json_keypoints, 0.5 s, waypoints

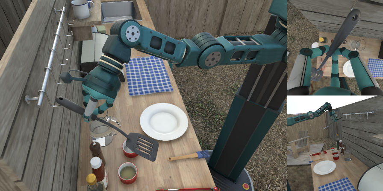R 685 -369 519, 26 -30 -92, -91 -41 -12, 9, tips 0 -27 152, 6 4 152, -5 3 152. Camera 932 1 996, -57 -43 -70, -59 80 -1
{"arm": {"points": [654.2, -333.2, 629.2, 698.7, -363.4, 521.0, 672.1, -375.4, 517.3], "thumb": [0.0, -26.6, 152.1], "index": [6.1, 3.5, 151.7], "middle": [-4.7, 2.7, 151.5]}}

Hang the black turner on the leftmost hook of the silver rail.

{"arm": {"points": [623.4, -343.7, 536.9, 702.8, -399.5, 463.6, 673.1, -425.4, 461.7], "thumb": [1.0, 1.5, 138.0], "index": [-23.3, -13.6, 125.7], "middle": [18.2, -19.2, 129.5]}}
